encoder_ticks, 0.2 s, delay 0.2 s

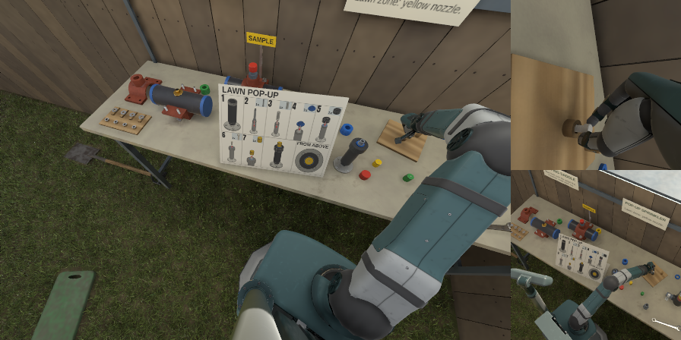R joints 5 45 83 3 -48, 776 -76 48, 29 -47 -83, 85 52 0, 4, tips 15 32 125, 16 59 126, 6 44 74. Torso joints 545. Base. Camera -4 207 658, 41 25 -88, 53 -85 0
2104,2561,2996,2084,1506,4,15,32,125,16,59,126,6,44,74,545,0,0,2048

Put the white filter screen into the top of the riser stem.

2102,2526,3006,2110,1506,0,16,42,121,17,50,123,6,44,69,545,0,0,2048
